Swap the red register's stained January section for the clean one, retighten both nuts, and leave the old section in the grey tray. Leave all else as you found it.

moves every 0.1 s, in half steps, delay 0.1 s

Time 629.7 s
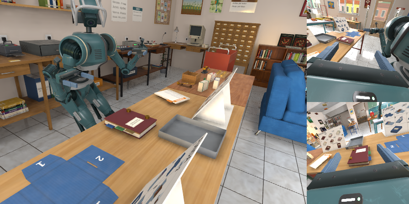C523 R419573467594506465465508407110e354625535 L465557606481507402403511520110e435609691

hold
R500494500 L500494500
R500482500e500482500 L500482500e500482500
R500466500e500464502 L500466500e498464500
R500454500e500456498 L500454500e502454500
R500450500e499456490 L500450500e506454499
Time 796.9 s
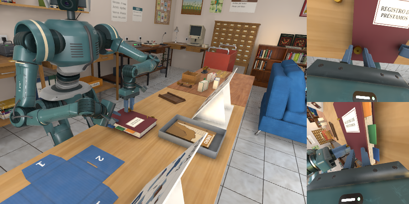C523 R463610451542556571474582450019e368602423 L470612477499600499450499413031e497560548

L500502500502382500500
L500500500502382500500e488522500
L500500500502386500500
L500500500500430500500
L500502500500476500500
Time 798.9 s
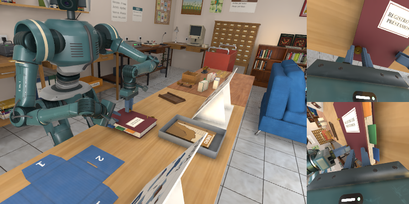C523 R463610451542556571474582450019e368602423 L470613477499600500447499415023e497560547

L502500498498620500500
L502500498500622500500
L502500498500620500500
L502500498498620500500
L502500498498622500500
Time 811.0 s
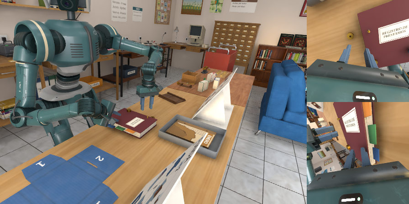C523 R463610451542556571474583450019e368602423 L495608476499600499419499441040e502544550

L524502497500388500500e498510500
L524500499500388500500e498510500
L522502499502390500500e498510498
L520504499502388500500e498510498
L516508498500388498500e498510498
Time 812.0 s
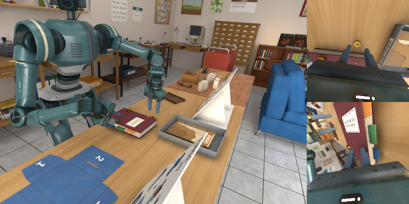C523 R463610451542556571474583450019e368602423 L504611475500600499585500447040e501550550

L500504500500490500500
L500502500
hold
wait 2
L500504500500496500500
L500510500500492500497
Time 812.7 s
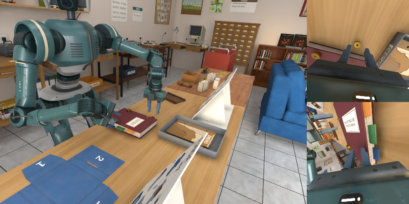C523 R463610451542556571474583450019e368602423 L504612475500600499591500458040e500551550

L498518500500490500500
L498524500500488500495
L500526500500488500500
L500528500500490500500
L498524500500492500500
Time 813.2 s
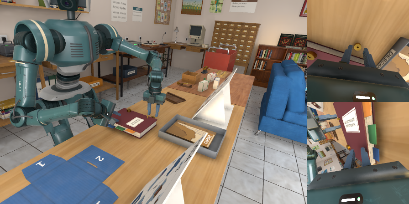C523 R463610451542556571474583450019e368602423 L504617475500600499594500466034e500554550

L500520500
L502512500
L500508500
hold
hold
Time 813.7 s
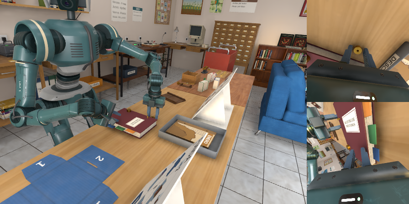C523 R463610451542556571474583450019e368602423 L504621475500600499595500470034e499556550

L500500498500500500484
hold
hold
hold
hold
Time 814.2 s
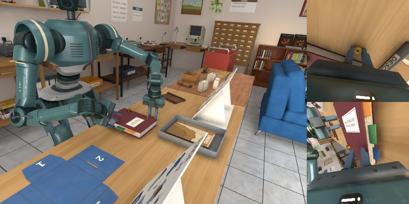C523 R463610451542556571474583450019e368602423 L503622475500600499595500470023e499556550

hold
L500492500500500500493
L500480500500502500504
L502462498
L500448496500504500500
L494446487
L486450471500504502500
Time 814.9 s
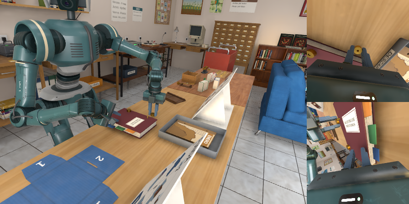C523 R463610451542556571474583450019e368602423 L503614475500600499595500468023e500553550

L480462454500506500500
L475478445502506500500
L475488447
L481494458500502500500
L489498473
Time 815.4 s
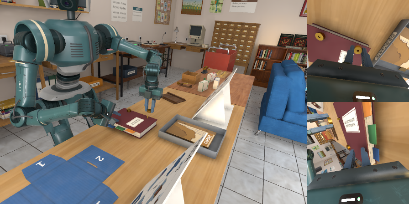C523 R463610451542556571474583450019e368602423 L498605464500600500593500464023e500550539

L494500487
L497502494
hold
hold
hold
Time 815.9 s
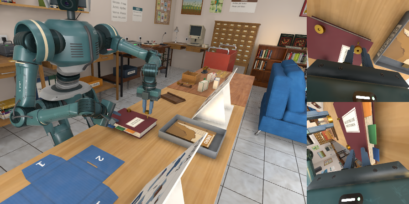C523 R463610451542556571474583450019e368602423 L496605460500600499593500464023e499550535

hold
L502502502
L502506502
L502508504
L503508506
L501508506
L500510504
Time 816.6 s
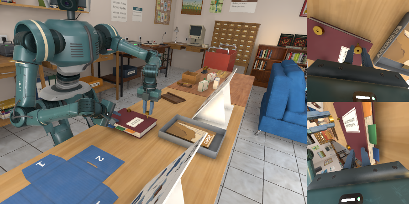C523 R463610451542556571474583450019e368602423 L497607461500600499593500464023e499551536

L500510504
L502510504
L500510502
L500510500
L502510500
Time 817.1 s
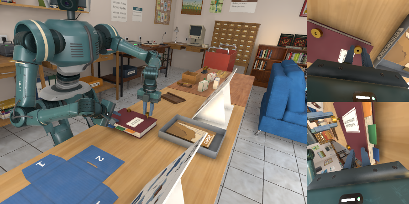C523 R463610451542556571474583450019e368602423 L497609462500600499593500464023e499552537

L502510500
L500510500
L500512500
L502508500
hold
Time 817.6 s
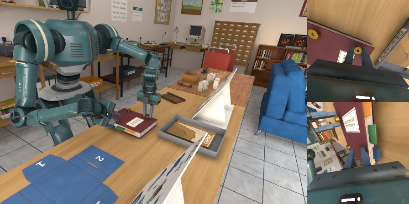C523 R463610451542556571474583450019e368602423 L497612462500600499593500464023e499553537

R500500500500500500500 L500500500
hold
hold
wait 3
R500504500 L502500500500550500500
R500508500 L502502500500598500500
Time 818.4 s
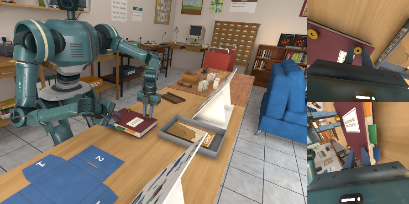C523 R463610451542556571474583450020e368602423 L497612462500600499593500464023e499553537

L502502500500614500500
L502502500500614500500
L502502500500616500500
L502502500500614500500
L502502500500614500500
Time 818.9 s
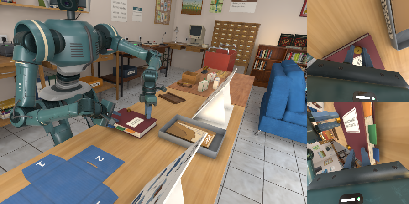C523 R463610451543556571474583450019e368602423 L496612462500600499520499402023e499550537

L502502500500614500500
L502502500500614500500
L502502500500616500500
L502502500500614500500
L502502500500614500500
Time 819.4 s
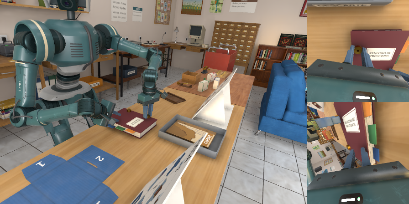C523 R463610451543556571474583450019e368602423 L496612462500600499424499435023e500547537

L502502500500614500500
L502502500500616500500
L502502498500614500500
L502502498500614500500
L502502498500614500500
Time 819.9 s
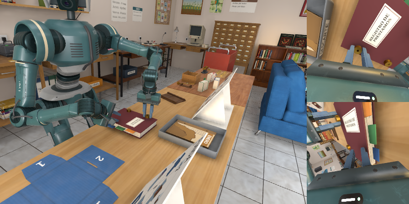C523 R463610451543556571474583450019e368602423 L497612462500600499407500536023e501544536

L502500500500614500500
L502500500500614500500
L502500500502614500500
L502500500500614500500
L502500500500614500500
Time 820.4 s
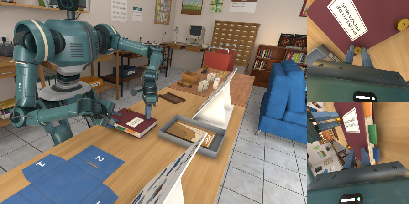C523 R463610451543556571474583450019e368602423 L497612462499600499486501599023e501542536

L502500500500614500500
L502500500500614500500
L502500500500614500500
L502500500500608500510
L502500500500566498509
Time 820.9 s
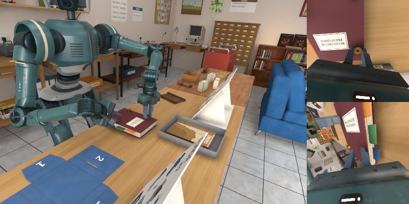C523 R463610451543556571474583450019e368602423 L496612462499600499580501560023e501541535

L500502500500526500500
hold
L500500498500490500500e500496500
L500500498500448500500e500496500
L500500500500406500500
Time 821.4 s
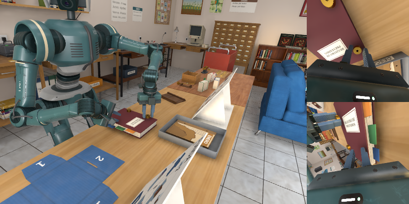C523 R463610451543556571474583450019e368602423 L497612462500600499593501536032e501540535

L500502500500384500500
L500500500500380500500
L500500500500380500500
L500500500500382500500
L500502500500380500500
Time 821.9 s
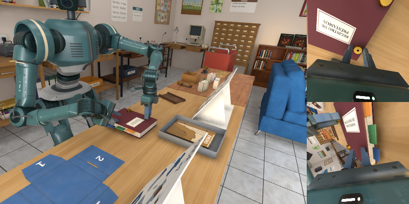C523 R463610451543556571474583450019e368602423 L497612462500600499519501598032e501541535

L500500500500378500500
L500500500500378500500
L500500500500378500500e500502502
L502502500500382500500
L502500500500380500500
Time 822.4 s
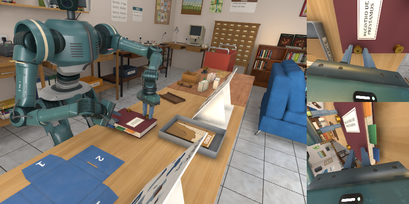C523 R463610451543556571474583450019e368602423 L497612462499600499420500560032e501543536

L500502500500378500500
L500500500500380498500
L500500500500380500500
L500502500500378500500
L502502500500378500500
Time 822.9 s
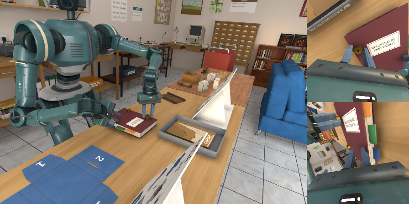C523 R463610451543556571474583450019e368602423 L497612462499600499411499454032e500546536

L500500498500380500500
L500500500500382500500
L500500500500380500500
L500500500502380500500
L500502500502382500500e498508498
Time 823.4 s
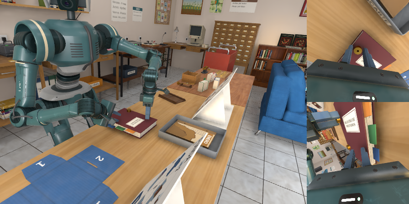C523 R463610451543556571474583450019e368602423 L497612462500600498503498400032e500550537

L500500498500380500500
L500500500500388500488
L500502500500432500500
L500502500500474500500
hold
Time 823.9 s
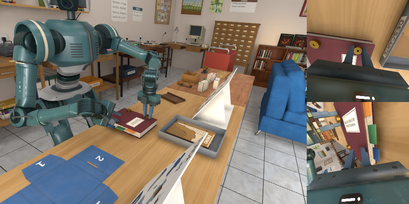C523 R463610451543556571474583450019e368602423 L497612462500600499584500446023e499553537

L500500500500508500500
L500500500500550500496
L500500500500596500500
L500500500500616500500
L500500500500620500500
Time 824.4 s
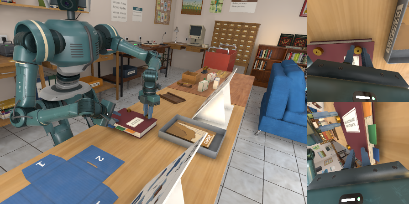C523 R463610451543556571474583450019e368602423 L497612462500600499561499421023e499551537

L500500500500620500500
L500500500500620500500
L500500500500620500500
L502500500500620500500
L502500500500620500500
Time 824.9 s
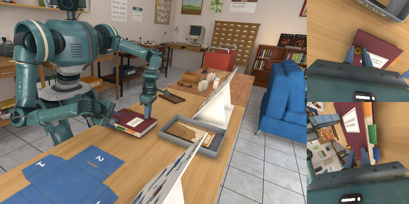C523 R463610451543556571474583450019e368602423 L497612462500600499455499411023e500548537

L502500500500618500500
L502500500500622500500
L502500500500622500500
L502500500500620500500
L502500500500620500500
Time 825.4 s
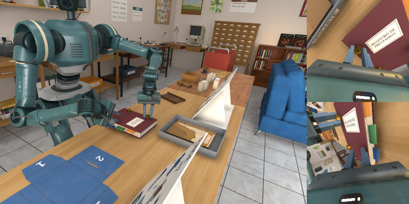C523 R463610451543556571474583450019e368602423 L497612462500600499400500501023e501545536

L502500500500620500500
L502500500500620500500e502486498
L502500500500618500500
L502500500500622500500
L502500500500620500500
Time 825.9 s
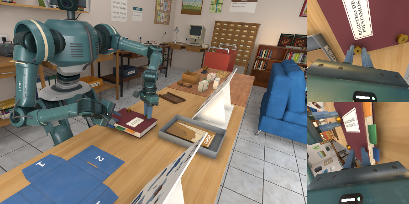C523 R463610451543556571474583450019e368602423 L496612462499600499458501591023e501542536

L502500500500620500500
L502500500500620500500
L502500500500622500500
L502500500500620500500
L502500498500612500500
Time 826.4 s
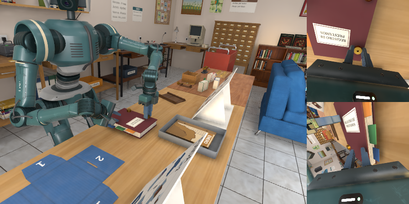C523 R463610451543556571474583450019e368602423 L496612462499600499563501577023e501541535

L502500498500572500500
hold
hold
hold
L502500498500500500510
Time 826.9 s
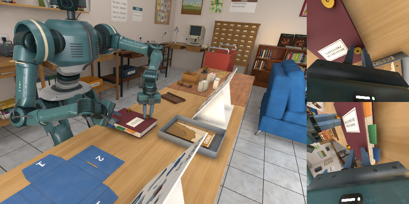C523 R463610451543556571474583450019e368602423 L496613462499600499594501534023e501540535

L502500498500500500508
hold
L500500500
L500500500500472500500
L500500500500426500500
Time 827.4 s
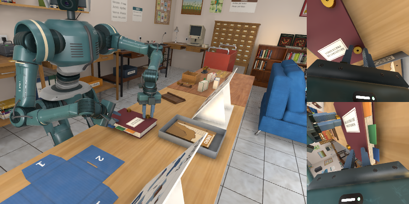C523 R463610451543556571474583450019e368602423 L497612462499600499593501536031e501540535

L500502500500392500500
L500502500500380500500e500500500
L500502500500380500500
L500500500500380500500
L500500500500380500500
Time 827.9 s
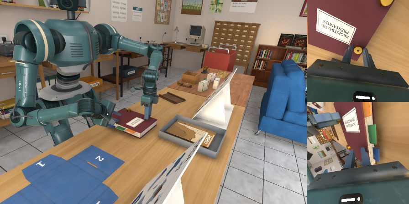C523 R463610451543556571474583450019e368602423 L497612462499600499520501598031e501541535

L500500500500378500500
L500500500500380500500
L500500500500382500500
L500502500500382500500
L500502500500378500500
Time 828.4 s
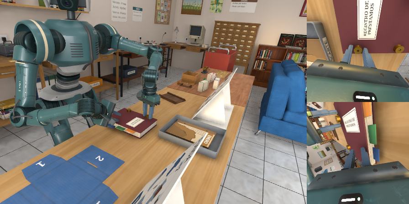C523 R463610451543556571474583450019e368602423 L497612462499600499420500560031e501543536

L502502500500380500500
L502500500500382500500
L500500500500380500500
L500500500500380500500
L500500500500380500500
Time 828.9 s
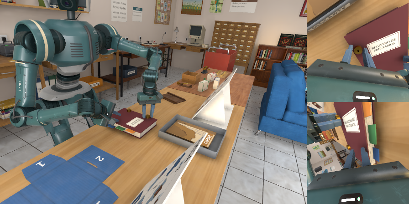C523 R463610451543556571474583450019e368602423 L497612462499600499411499454031e500546536

L500502500502378500500e498506500
L500502500502380500500
L500500498500380500500
L500500500500380500500
L500500500500380500500
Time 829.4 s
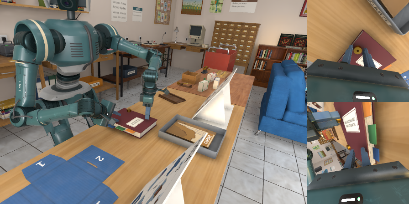C523 R463610451543556571474583450019e368602423 L497612462499600499502499400031e500549537

L500502500500378500500
L500502500500378500500
L500502500502406500489
L502500500502454500500
L500500500500488500500
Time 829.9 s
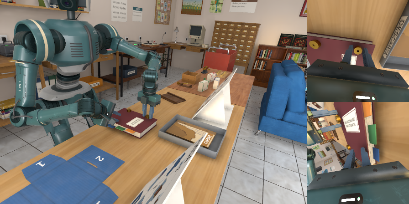C523 R463610451543556571474583450019e368602423 L497612462500600499584500446026e499553537

L500500500
L500500500500528500500
L500500500500576500496
L500500500500610500500
L500500500500620500500
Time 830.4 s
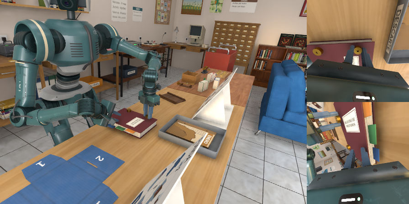C523 R463610451543556571474583450019e368602423 L497612462500600499561499420023e499552537

L500500500500618500500
L500500500500620500500
L500500500500620500500
L502500500500622500500
L502500500500620500500e505478495
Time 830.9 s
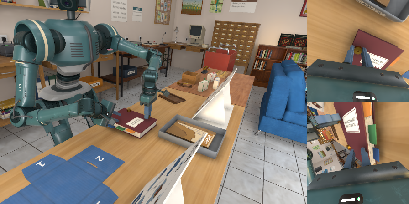C523 R463610451543556571474583450019e368602423 L497613462500600499455499411023e500549537

L502500500500620500500
L502500500500620500500
L502500500500620500500
L502500500500622500500
L502500500500622500500
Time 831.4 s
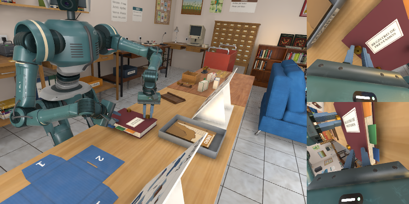C523 R463610451543556571474583450019e368602423 L497613462499600499400499501023e501545536

L502500500500620500500
L502500500500622500500
L502500500500622500500
L502500500500620500500
L502500500500620500500
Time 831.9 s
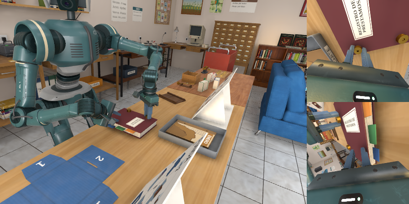C523 R463610451543556571474583450019e368602423 L496613462499600499457501590023e501543536

L502500500500622500500
L502500500500618500500
L502500500500620500500
L502500500500620500500
L502500500500622500500
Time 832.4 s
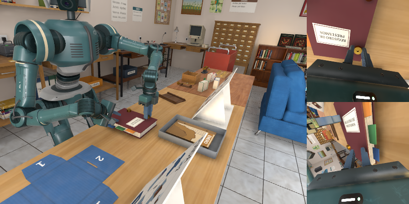C523 R463610451543556571474583450019e368602423 L496613462499600499563501578023e501541535

L502500498500594500510
L502500498500546500508
L502500500500512500500
L500500500
L500500500500472500500
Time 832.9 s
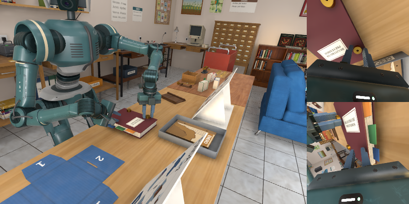C523 R463610451543556571474583450019e368602423 L497613462499600499594501534031e501540535

L500500500500424500500
L500502500500392500500
L500500500500382500500e500500500
L500500500500382500500
L500500498500380500500
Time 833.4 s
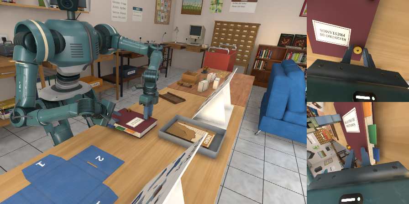C523 R463610451543556571474583450019e368602423 L497613462500600499541501591031e501541535

L500502500500380500500
L500502500500380500500
L500500500500380500500
L500500500500380500500
L500502500500378500500
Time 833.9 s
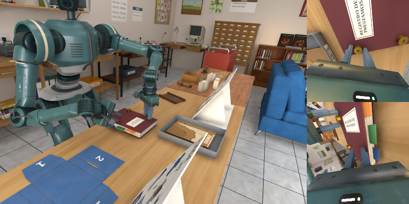C523 R463610451543556571474583450019e368602423 L497613462499600499436500577031e501543535

L500502500500380500500
L500500500500380500500
L500500500500380498500
L500500500500378500500
L500502500500380500500
